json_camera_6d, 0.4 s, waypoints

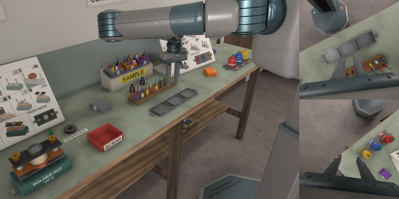R 778 -439 1609, 0 86 52, -100 -1 1, 62. L 112 -82 1219, 0 86 52, -88 25 -41, 32. Base. Camera 651, 0 -86 -52
{"right": {"position": [0.778, -0.439, 1.609], "rotation": [-0.009, 0.516, -0.856, -1.000, -0.006, 0.007], "gripper": 0.062}, "left": {"position": [0.112, -0.082, 1.219], "rotation": [0.478, 0.453, -0.752, -0.878, 0.247, -0.410], "gripper": 0.032}, "base": [0.000, 0.000, 0.000]}

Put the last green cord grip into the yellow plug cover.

{"right": {"position": [0.778, -0.439, 1.609], "rotation": [-0.010, 0.517, -0.856, -1.000, -0.006, 0.008], "gripper": 0.062}, "left": {"position": [-0.035, -0.035, 1.153], "rotation": [0.479, 0.453, -0.752, -0.878, 0.244, -0.412], "gripper": 0.032}, "base": [0.000, 0.000, 0.000]}
